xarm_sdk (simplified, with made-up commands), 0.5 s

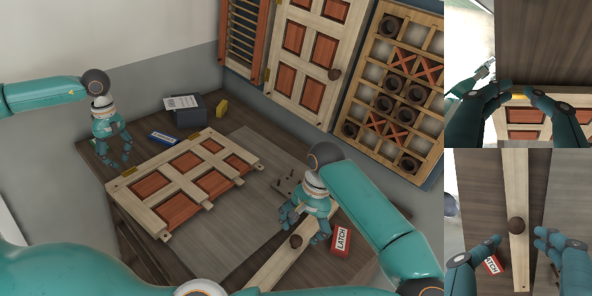R 406 -386 73, -1 0 -100, 46 89 0, 53, tips 0 -36 145, 12 35 147, -12 34 146. L 504 149 67, -11 -18 -98, 85 -52 0, 18, tips 0 18 146, 12 -17 147, -12 -17 146. Base. Camera -128 -286 742, 75 16 -65, 25 -97 6
right.set_servo_cartesian([405.6, -386.3, 72.8, -179.8, -0.4, 152.8])
right.set_gripper_position(358)
right.move_thumb(0.0, -35.7, 145.4)
right.move_index(11.5, 34.7, 146.6)
right.move_middle(-11.5, 34.4, 146.3)
left.set_servo_cartesian([504.1, 148.7, 67.0, 179.9, 12.1, 58.6])
left.set_gripper_position(122)
left.move_thumb(0.0, 18.0, 145.6)
left.move_index(11.5, -17.4, 146.8)
left.move_middle(-11.5, -17.1, 146.3)
base.move(0.0, 0.0, 0.0)

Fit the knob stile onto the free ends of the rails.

right.set_servo_cartesian([407.4, -385.4, 34.7, -179.8, -0.4, 152.8])
right.set_gripper_position(360)
right.move_thumb(0.0, -35.6, 145.5)
right.move_index(11.5, 34.9, 146.2)
right.move_middle(-11.5, 34.3, 146.4)
left.set_servo_cartesian([504.3, 148.8, 66.7, 179.9, 12.1, 58.5])
left.move_thumb(0.0, 17.9, 145.1)
left.move_index(11.5, -17.8, 146.7)
left.move_middle(-11.5, -17.2, 146.3)
base.move(0.2, 0.0, 0.0)
